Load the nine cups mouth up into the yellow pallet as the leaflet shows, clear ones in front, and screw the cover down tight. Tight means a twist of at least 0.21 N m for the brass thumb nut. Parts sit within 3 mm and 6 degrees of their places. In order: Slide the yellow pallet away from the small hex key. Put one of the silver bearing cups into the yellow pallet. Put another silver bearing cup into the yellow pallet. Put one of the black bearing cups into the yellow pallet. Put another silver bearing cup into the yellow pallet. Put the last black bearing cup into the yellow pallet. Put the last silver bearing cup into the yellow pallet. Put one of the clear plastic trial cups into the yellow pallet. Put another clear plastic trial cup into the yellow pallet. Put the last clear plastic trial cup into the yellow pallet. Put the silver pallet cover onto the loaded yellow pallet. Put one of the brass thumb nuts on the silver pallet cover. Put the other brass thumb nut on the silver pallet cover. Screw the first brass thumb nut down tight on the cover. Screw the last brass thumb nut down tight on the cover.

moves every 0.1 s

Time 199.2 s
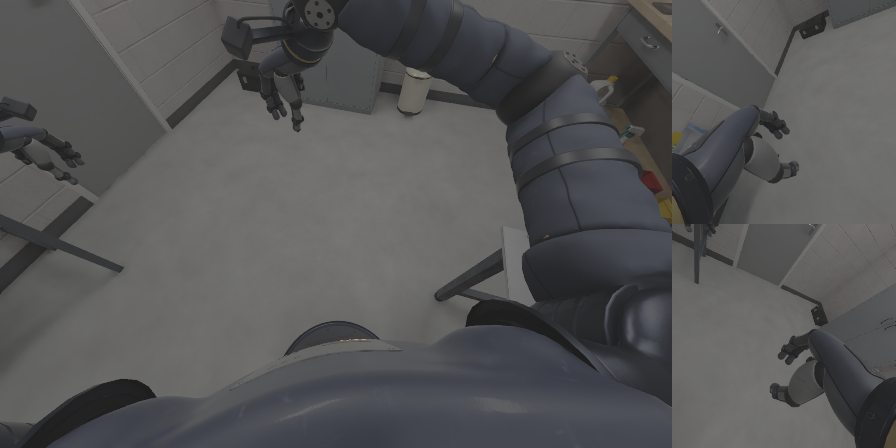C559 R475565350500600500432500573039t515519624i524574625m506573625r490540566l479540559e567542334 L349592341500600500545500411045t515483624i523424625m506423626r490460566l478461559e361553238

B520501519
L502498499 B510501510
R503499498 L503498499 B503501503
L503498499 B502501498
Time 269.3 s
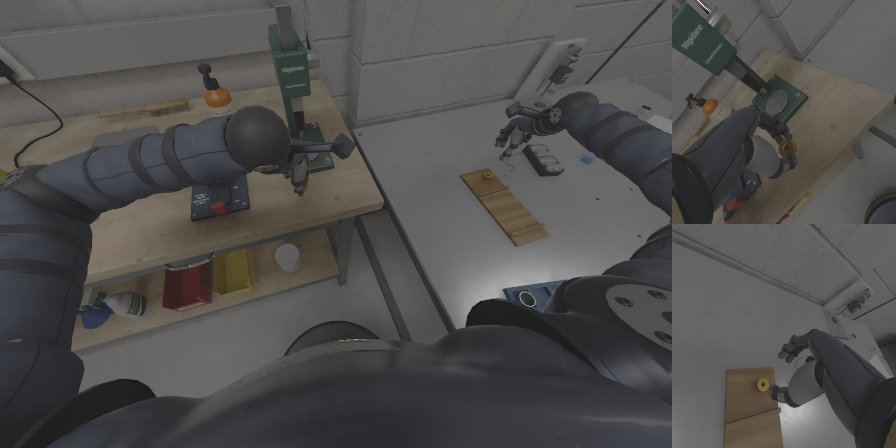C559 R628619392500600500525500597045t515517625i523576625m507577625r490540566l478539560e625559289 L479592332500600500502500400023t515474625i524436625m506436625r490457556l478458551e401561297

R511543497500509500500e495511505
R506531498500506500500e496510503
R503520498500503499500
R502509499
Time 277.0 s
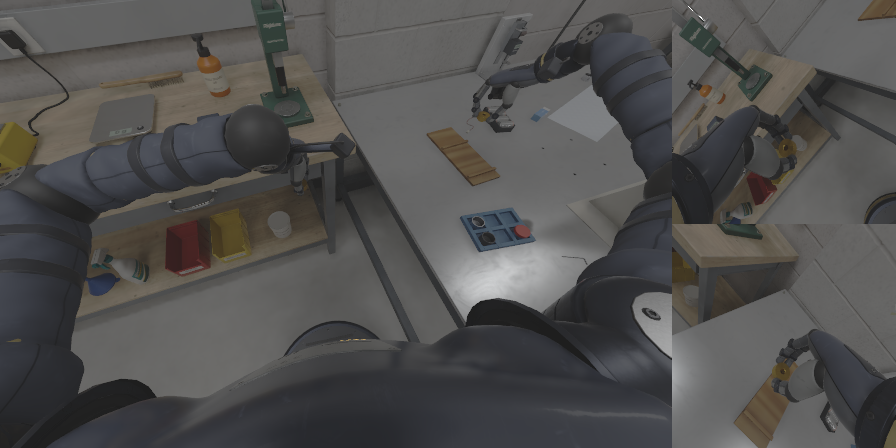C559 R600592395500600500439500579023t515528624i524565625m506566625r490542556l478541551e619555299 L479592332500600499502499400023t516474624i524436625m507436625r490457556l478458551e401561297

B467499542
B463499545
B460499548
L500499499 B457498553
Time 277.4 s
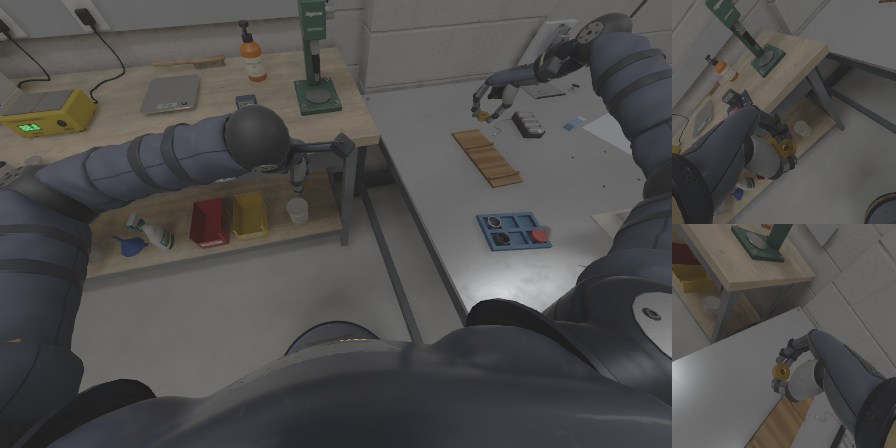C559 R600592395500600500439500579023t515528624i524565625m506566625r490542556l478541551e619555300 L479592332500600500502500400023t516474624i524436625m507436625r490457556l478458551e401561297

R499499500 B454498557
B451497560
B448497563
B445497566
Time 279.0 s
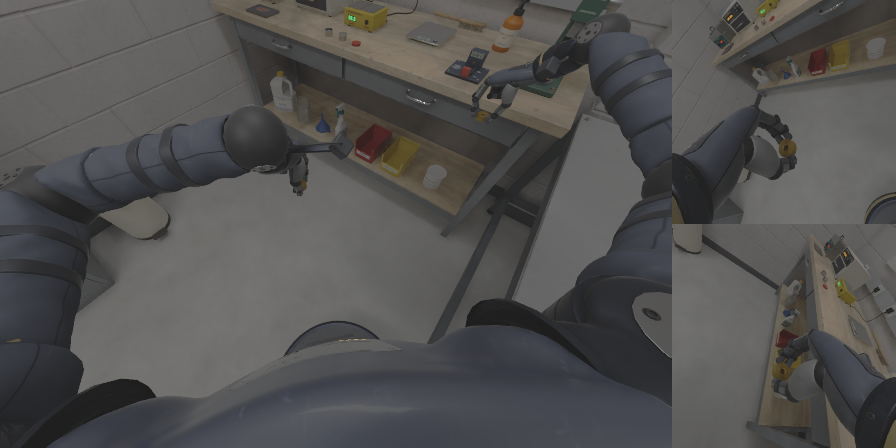C559 R600592396500600500439500579023t515528624i524565625m506566625r490542556l478541551e619555300 L479592332500600500502500400023t516474624i524436625m507436625r490457556l478458551e401561297

B427494587
R500499499 B427493587
B427493587
B428494585
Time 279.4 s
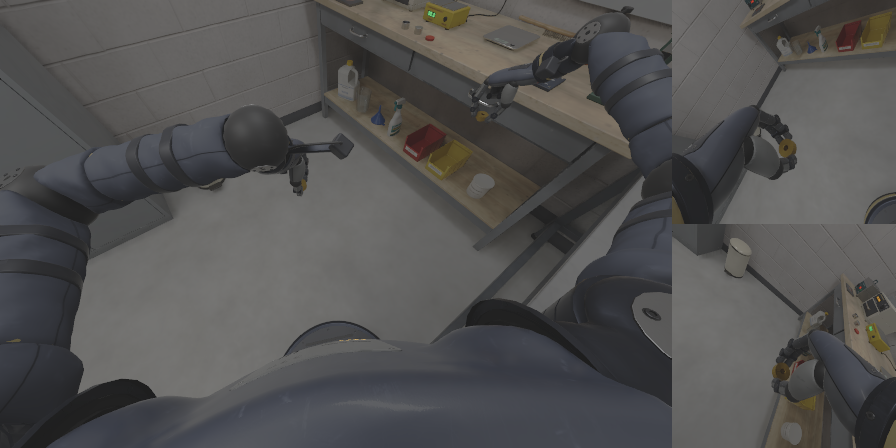C559 R599592396500600500439500579023t515528624i524565625m506566625r490542556l478541551e619555300 L479592332500600500502500400023t516474624i524436625m507436625r490457556l478458551e401561297

R502500500 B429494583
B430494584
B431494584
B432494582
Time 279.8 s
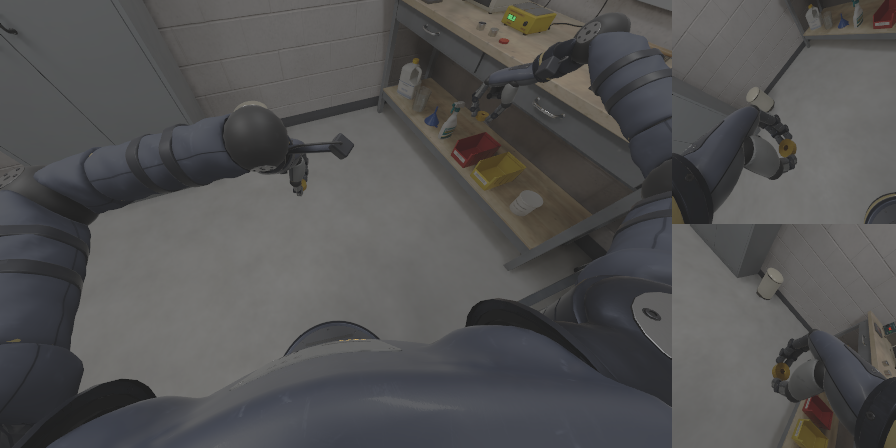C559 R599592396500600500439500579023t515528624i524565625m506566625r490542556l478541551e617555300 L479592332500600500502500400023t516474624i524436625m507436625r490457556l478458551e399561290

B433494580
B435494577
B437494574
B439495571
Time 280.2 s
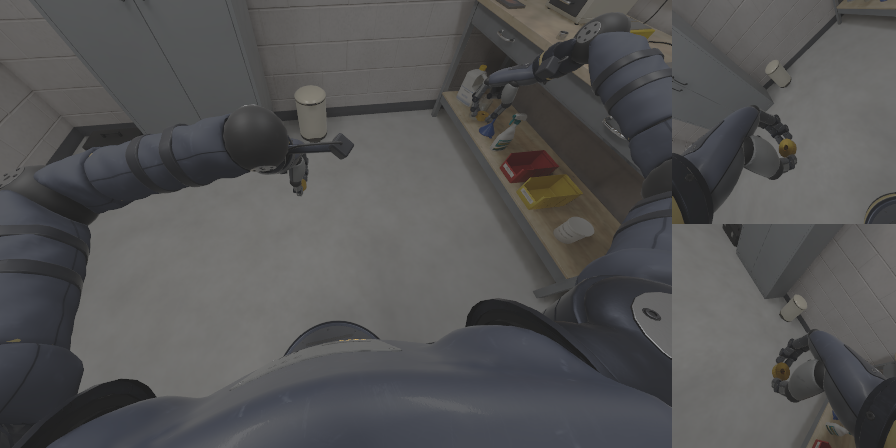C559 R599592396500600500439500579023t515528624i524565625m506566625r490542556l478541551e619555301 L479592332500600500502500400023t516474624i524436625m507436625r490457556l478458551e401561297

B441495568
B443496565
R501500499 L501499500 B445496562
B448496558
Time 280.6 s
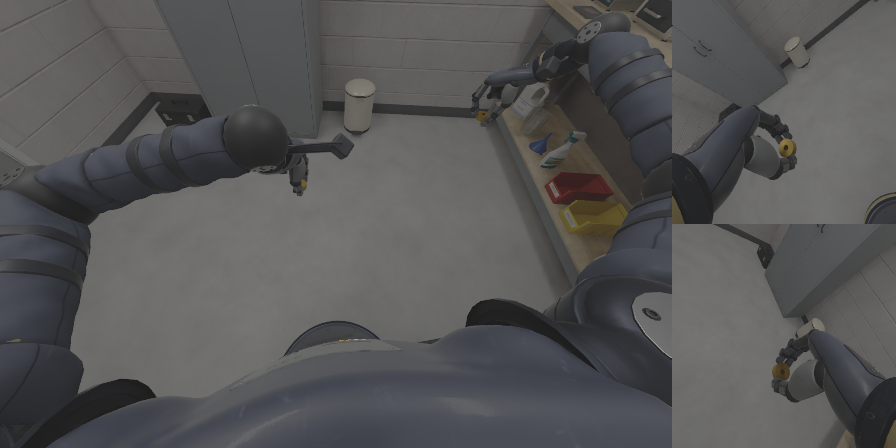C559 R600592396500600500439500580023t515528624i524565625m506566625r490542556l478541551e619555300 L479592332500600500502500400023t516474624i524436625m507436625r490457556l478458551e401561297

B451497555
Rt499511497i499494498m500495498 B454497550
B457498547
L501500500 B461498543
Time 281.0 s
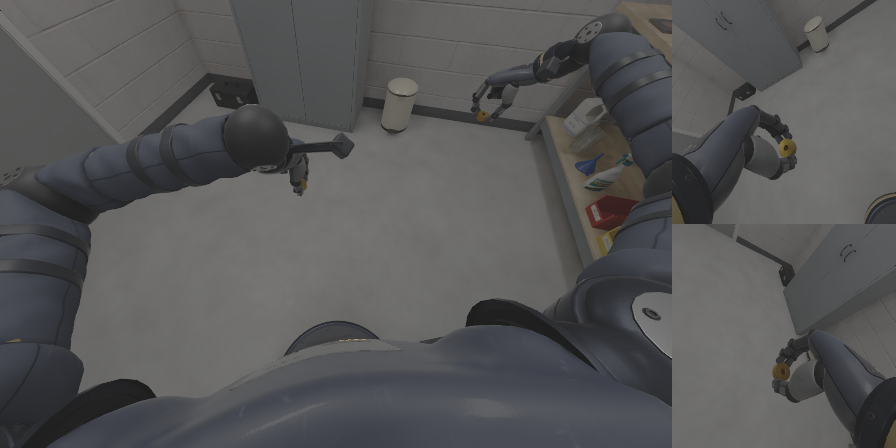C559 R599592396500600500439500579023t514528624i524564625m506567625r490542556l478541551e618555300 L479592332500600500502500400023t516474624i524436625m507436625r490457556l478458551e400561293

R501500500 B464498539
B467498536
B470499530
R501500500t502511497 B474499525
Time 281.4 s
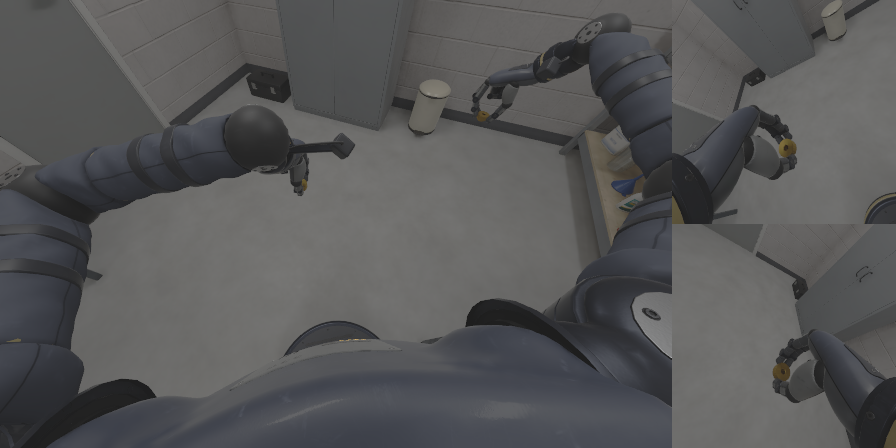C559 R600592396500600500439500579023t513528624i524564625m507567625r490542556l478541551e619555300 L479592332500600500502500400023t516474624i524436625m507436625r490457556l478458551e401561297

B478499522
R501500500 B481500519
R501500500 L501500501 B485500514
L501500501 B489500511
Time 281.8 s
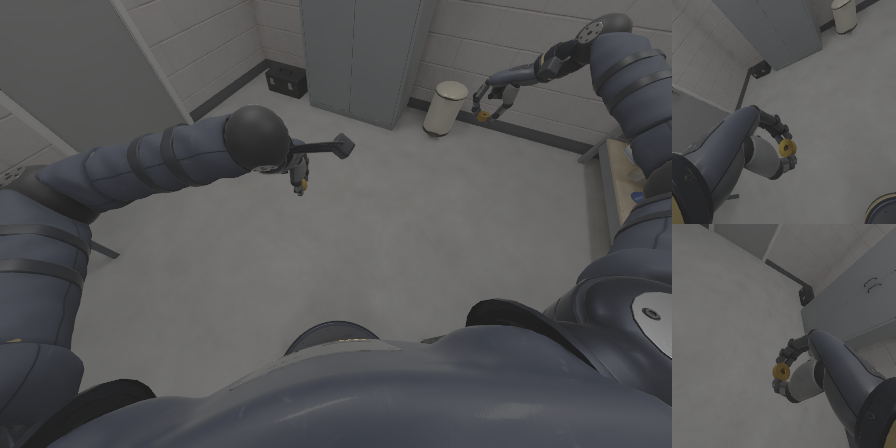C559 R600592395500600500439500579023t514528624i524564625m507567625r490542556l478541551e619555300 L479592332500600500502500400023t516474624i524436625m507436625r490457556l478458551e401561296

B492500509
hold
Lt499487497i499504499 B498500501
Rt503511497 B495500495
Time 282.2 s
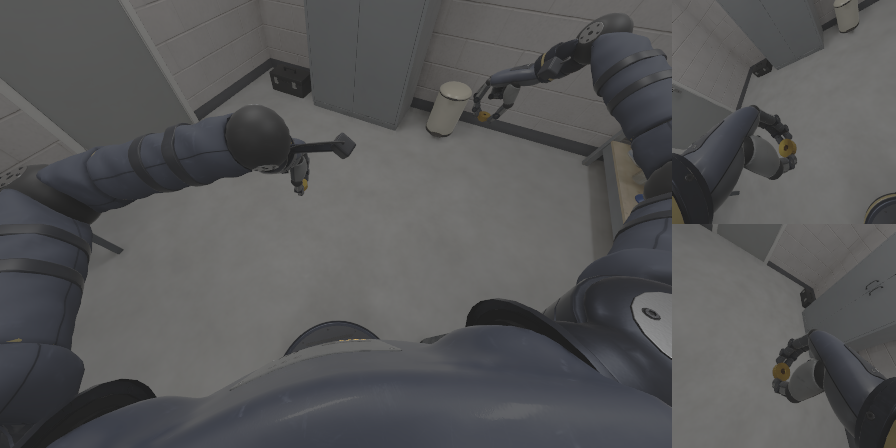C559 R600592395500600500439500579023t514528624i524564625m507567625r490542556l478541551e619555300 L479592333500600500502500400023t515474624i524436625m507436625r490457556l478458551e401561297

B489500488
B483500478
B477501468
R502498497 B471501460
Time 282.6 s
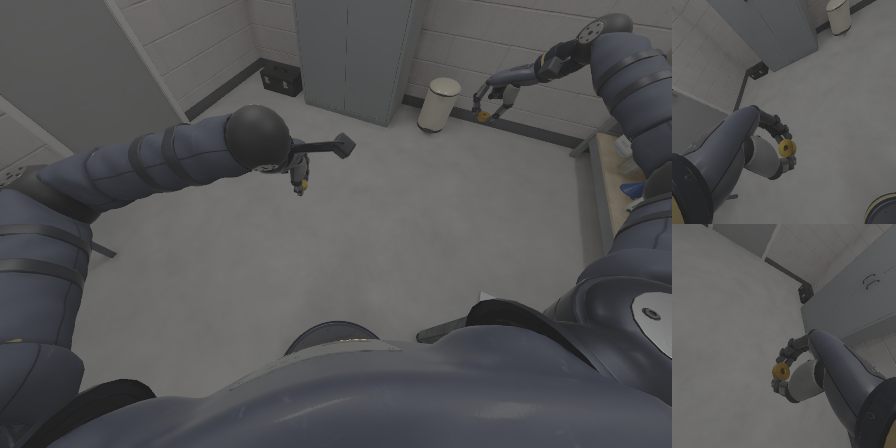C559 R600592395500600500439500579023t516528624i524564625m506566625r490542556l478541551e619555300 L479592333500600500502500400023t514474624i524436625m507436625r490457556l478458551e401561297

B466502453
L501499499t502487497 B461502446
R501499498 L501499498 B457503440
B452503436
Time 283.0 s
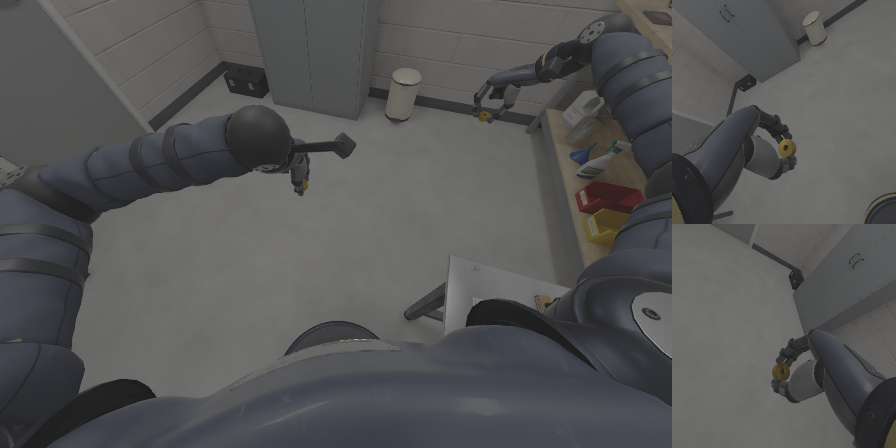C559 R600592395500600500439500579023t516528624i524565625m507566625r490542556l478541551e619555299 L480592332500600499502499400023t515474624i524436625m507436625r490457556l478458551e401561297

R501499498500501500500 B448504431
R500498498 B444505427
L500499499 B441505423
Rt500511498 B438506423
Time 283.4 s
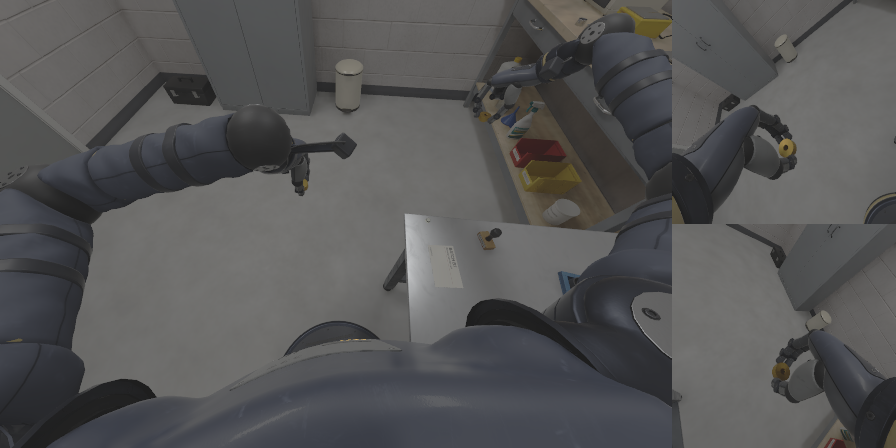C559 R601592395500600500440500580023t516528624i524564625m506566625r490542556l478541551e619555299 L480592332500600499502499400023t516474624i524436625m507436625r490457556l478458551e401561297

B436506420
B434506419
B432506419
B431506417
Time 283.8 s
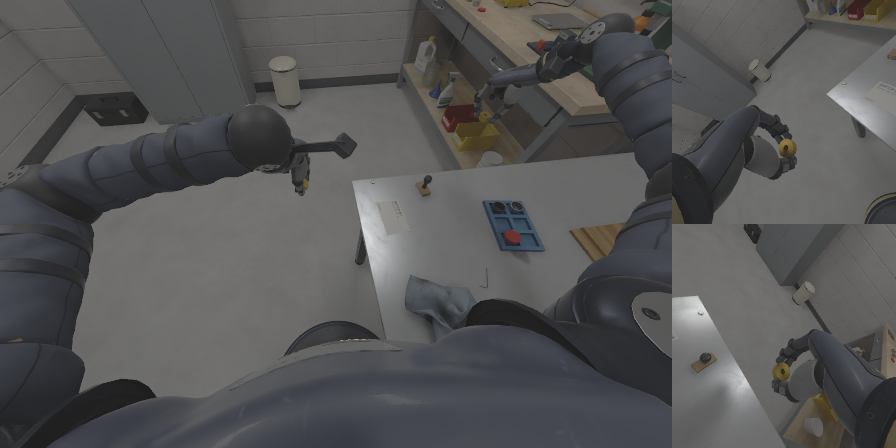C559 R601592395500600500440500580023t515528625i524564625m506566625r490542556l478541551e619555299 L480592333500600499502499400023t516474624i524436625m507436625r490457556l478458551e401561297

L499499498 B431506416
R500499499 B432506416
B432506417
B433506419
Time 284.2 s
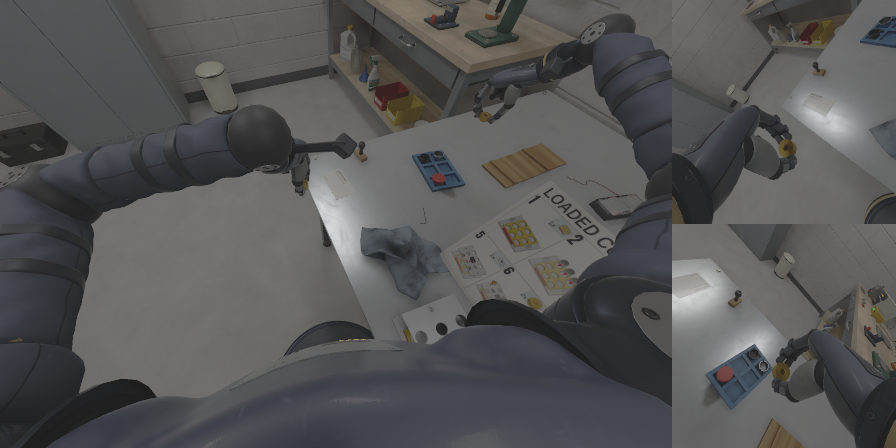C559 R601592395500600500440500580023t515528625i524564625m506566625r490542556l478541551e619555299 L480592332500600500502500400023t516474624i524436625m507436625r490457556l478458551e401561297

R498498499 B435506421
B437506424
B439505428
B442505432
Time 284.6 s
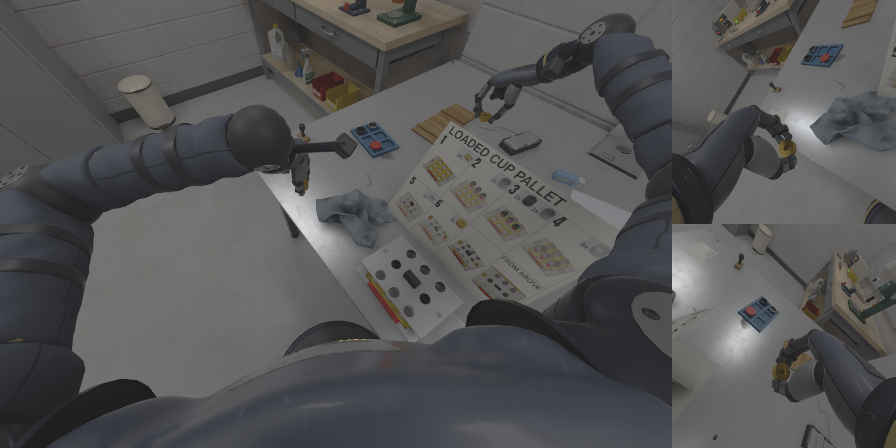C559 R601592395500600500440500580023t515528625i524564625m506566625r490542556l478541551e619555299 L480592333500600500502500400023t516474624i524436625m507436625r490457556l478458551e401561298

B446505434
B450504439
R498500501 B454504447
B458503453
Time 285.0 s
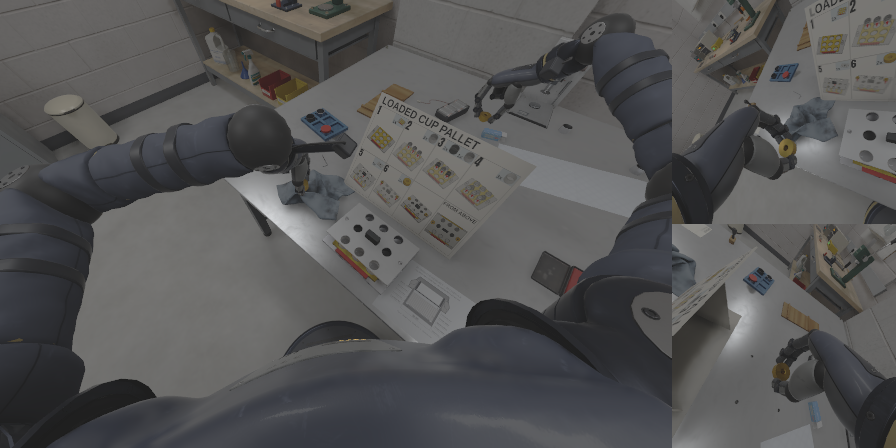C559 R601592395500600500440500580023t515528625i524564625m506566625r490542556l478541551e621555295 L480592333500600500502500400023t516474624i524436625m507436625r490457556l478458551e403561298

B463503459
L498500500 B468502466
R499500501 L498500501 B473502473
B479501481
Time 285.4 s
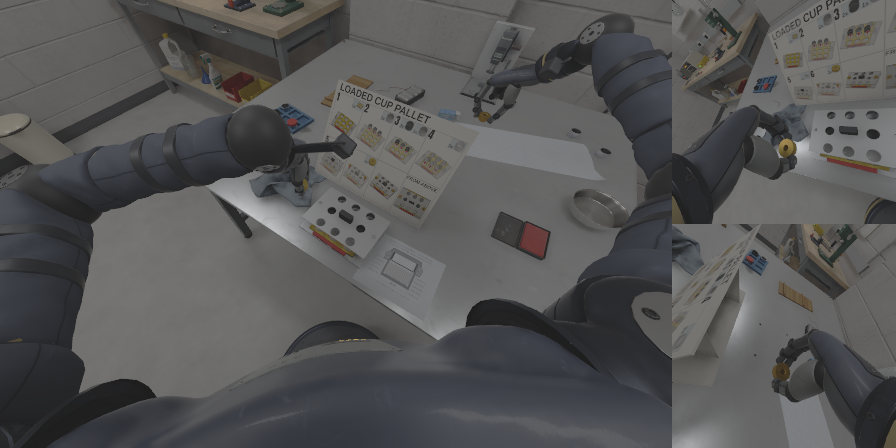C559 R600592395500600500440500580023t515528625i524564625m506566625r490542556l478541551e619555300 L479592333500600500502500400023t516474624i524436625m507436625r490457556l478458551e401561298

B485501487
R497500502 L497501501 B491501493
B496501497
hold
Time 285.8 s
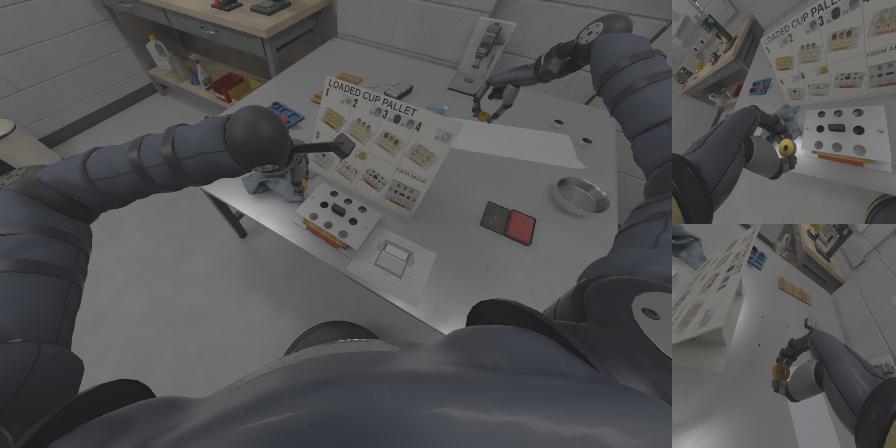C559 R600592395500600500440500580023t515528625i524564625m506566625r490542556l478541551e619555300 L479592333500600500502500400023t516474624i524436625m507436625r490457556l478458551e401561297

hold
R500499500500499500500
hold
R500499499500500500500
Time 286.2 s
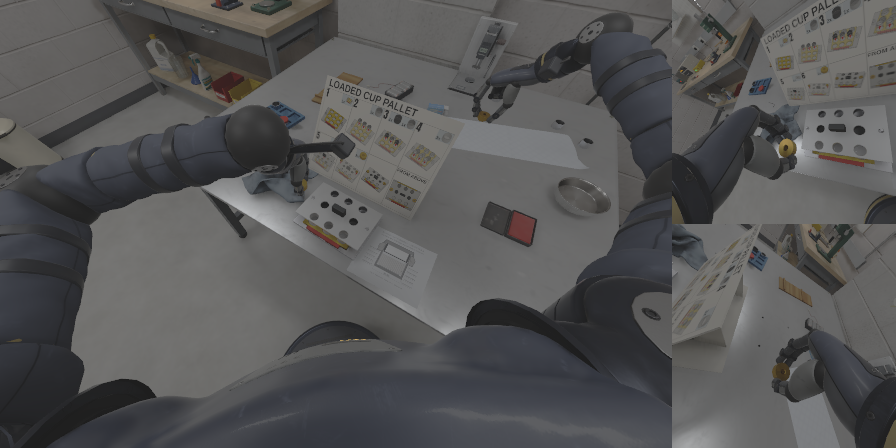C559 R600592395500600500439500579023t515528625i524564625m507566625r490542556l478541551e619555300 L479592332500600500502500400023t516474624i524436625m507436625r490457556l478458551e401561297

hold
hold
Rt502512497m500495499
hold
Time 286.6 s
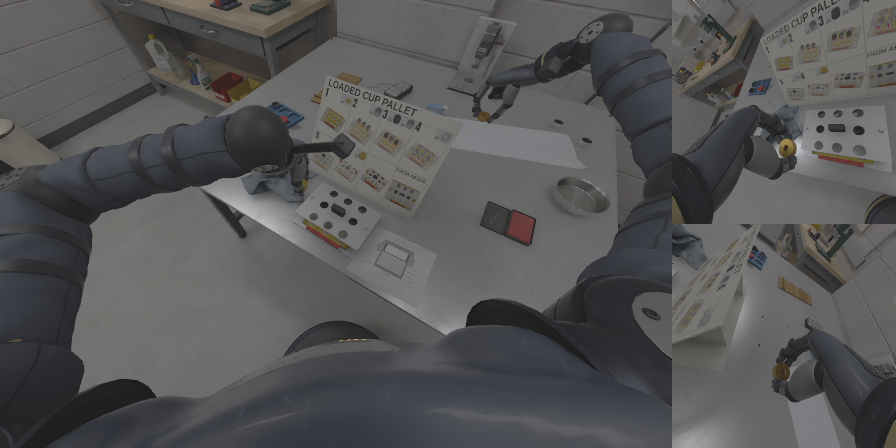C559 R600592395500600500439500580023t515528625i524564625m507567625r490542556l478541551e619555300 L479592332500600500502500400023t516474624i524436625m507436625r490457556l478458551e401561297

L500500500
L500504504500498500500
L499510510500496500500
L500519517500493500500
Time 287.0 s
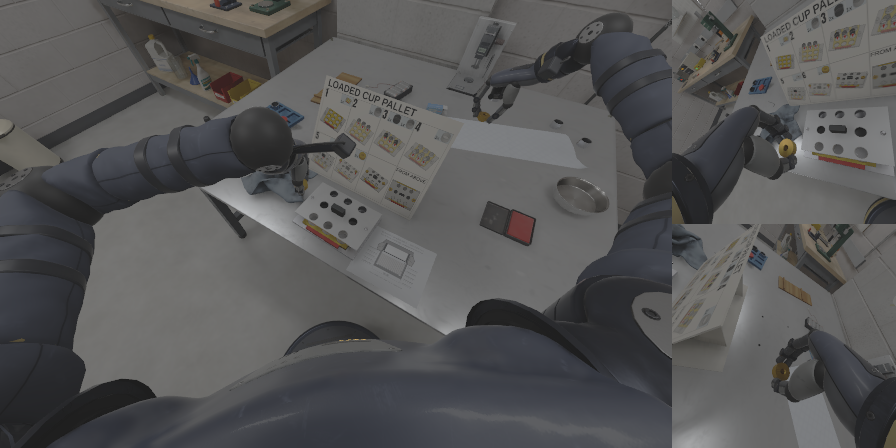C559 R600592395500600500439500580023t515528625i524564625m507566626r490542556l478541551e619555300 L479594335500600500505500400023t516474624i524436625m507436625r490457556l478458551e402562297

L501528523500490500500
L501535527500488500500
L500538531501487500500
L501539532501487500500e518516504
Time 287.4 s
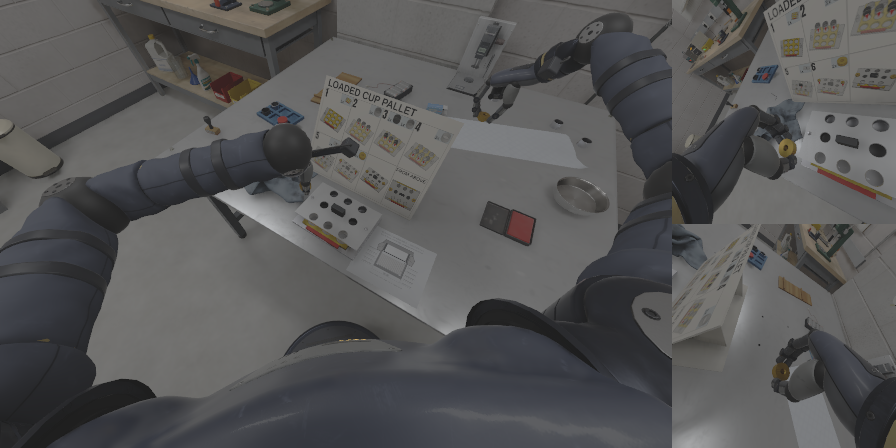C559 R600592395500600500439500580023t515528625i524564625m507566626r490542556l478541551e619555300 L479608346500600499521499402023t516474624i524436625m507436625r490457556l478458551e407569299

L501539531501486500500e520515504
L501537528501487500500e521514504
L501534525500489500500
L500525519501492500500t500488497m500509496
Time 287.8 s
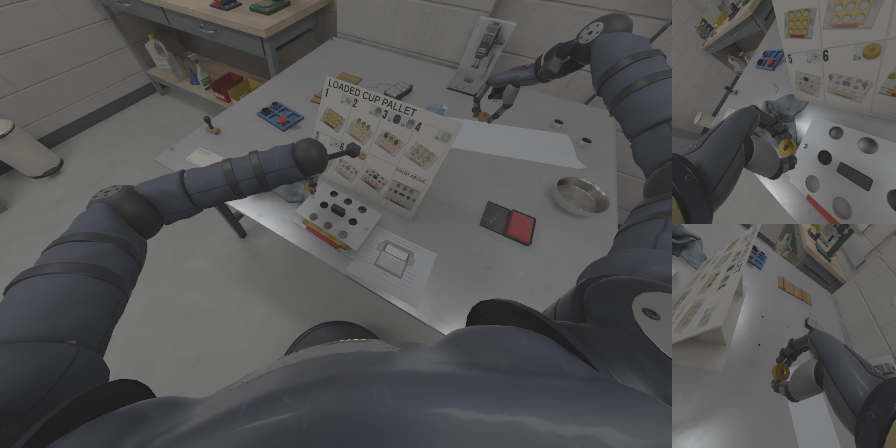C559 R600592395500600500439500580023t515528625i524564625m507566626r490542556l478541551e619555300 L480624358500600499539499408023t516474624i524436625m507436625r490457556l478458551e416575300

L500517511501495500500
L500508504
L500502501
hold
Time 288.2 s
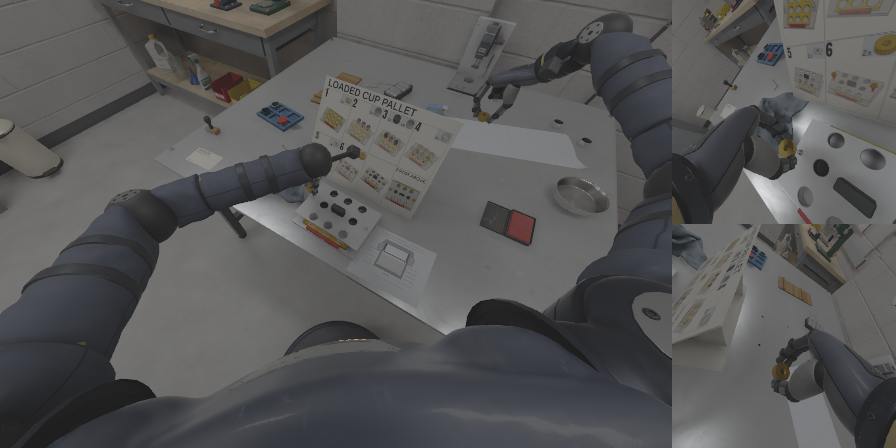C559 R600592395500600500440500580023t515528625i524564625m507566626r490542556l478541551e619555300 L480629361500600500543500410023t516474624i524436625m507436625r490457556l478458551e419578300

hold
L499505500
L498510501501500499500t500485496m499509496
L499513500t500484496i499505499
L499511500
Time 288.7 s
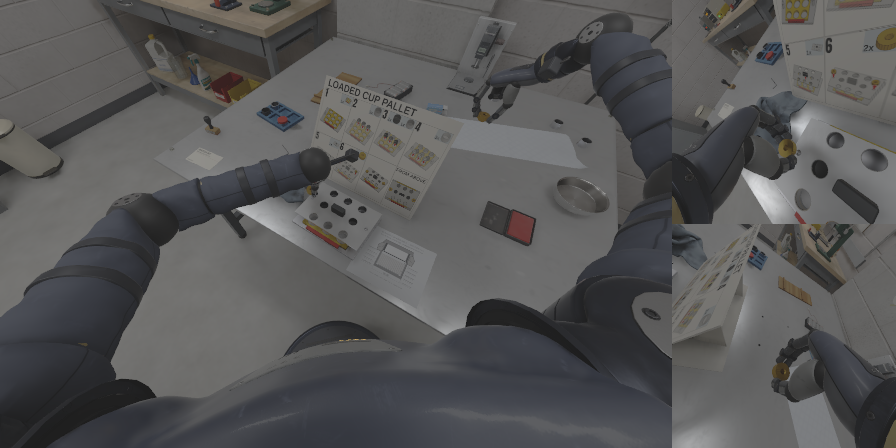C559 R600592395500600500439500580023t515528625i524564625m507566626r490542556l478541551e619555300 L479632362500600500543500410023t515474624i524436625m507436625r490457556l478458551e418580300

L500509500m499510496
L500506500
L501504499
L500503499
